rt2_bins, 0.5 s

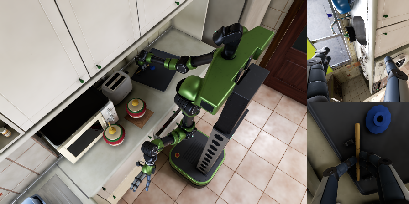R 758 -114 924, -1 -9 -100, -99 12 0, 3, tips 0 -10 145, 12 11 147, -12 9 147. L 67 669 1102, -23 91 -33, -24 -39 -89, 126, tips 0 75 145, 12 -74 147, -12 -74 147. Base. Camera -185 769 2382, 37 -39 -84, -77 -63 -5

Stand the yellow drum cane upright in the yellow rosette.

0 119 134 157 134 128 129 255 128 128 128 128 128 128 128 128 128 128 128 128 128 128 128 0 128 128 128 128 128 128 128 128 128 128 128 128
